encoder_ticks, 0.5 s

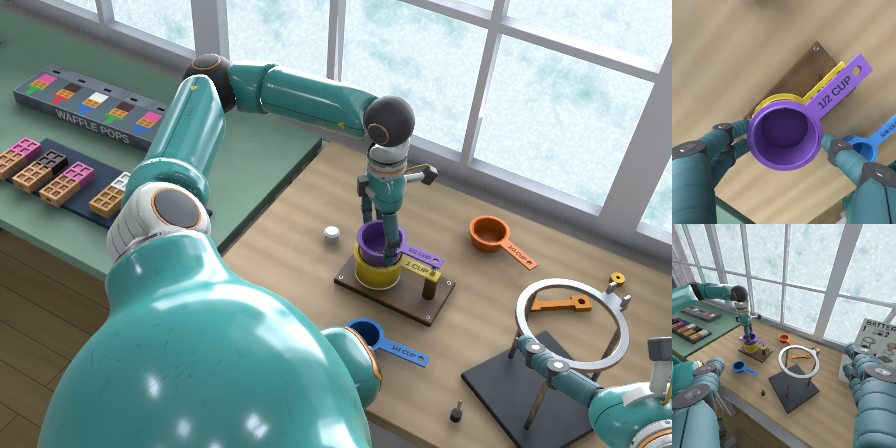R joints 45 69 46 135 -64 89 -75, 293 -226 409, 57 73 -37, 81 -57 11, 126, tips 0 -75 146, 12 74 147, -12 74 147. L joints 76 71 -50 122 -88 96 -46, 402 221 102, 4 -2 -100, -39 -92 0, 75, tips 0 48 146, 12 -44 147, -12 -43 147. Torso joints 469. Base. Camera -184 -405 988, 43 55 -71, 82 -58 5
2564,2833,2569,3590,1322,3063,1196,126,0,-75,146,12,74,147,-12,74,147,2909,2859,1479,3432,1045,3142,1521,75,0,48,146,12,-44,147,-12,-43,147,469,0,0,2048

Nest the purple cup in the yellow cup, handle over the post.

2564,2833,2569,3590,1322,3063,1196,126,0,-75,146,12,74,147,-12,74,147,2887,2854,1468,3435,1018,3124,1520,60,0,39,146,12,-36,147,-12,-36,146,469,0,0,2048
